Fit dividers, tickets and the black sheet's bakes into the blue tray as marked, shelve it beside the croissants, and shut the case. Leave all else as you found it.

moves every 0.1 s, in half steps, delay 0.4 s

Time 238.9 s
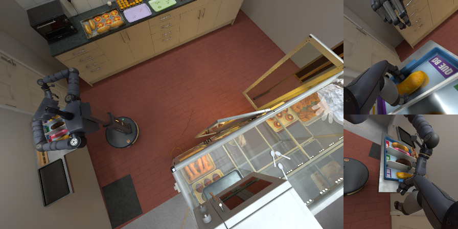C573 R158821392500600500496500400024t515527624i524567626m506566625r490540566l479539560e223782455 L145839346498600495546496411038t511489622i521436626m505438626r490460566l478461560e195787258

Lm496492503
Lm496495503
Lm497499503
Lm499501502
Lm501503502
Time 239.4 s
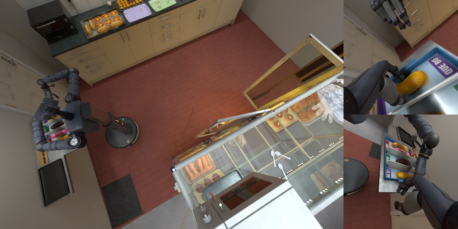C573 R158821392500600500496500400024t515527624i524567626m506566625r490540566l479539560e223782455 L145839346498600495545496411039t511489622i521436626m504434623r490460566l478461560e195787258

Lm503502502
Lm503500502
Lm503497501
Lm503494499
Lm502493499
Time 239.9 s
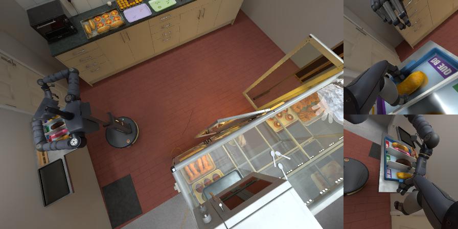C573 R158821392500600500496500400024t515527624i524567626m506566625r490540566l479539560e223782455 L145839346498600495545496411038t511489622i521436626m502437626r490460566l478461560e195787258

Lm500493499
Lm497492499
Lm496492501
Lm496492503
Lm496496503
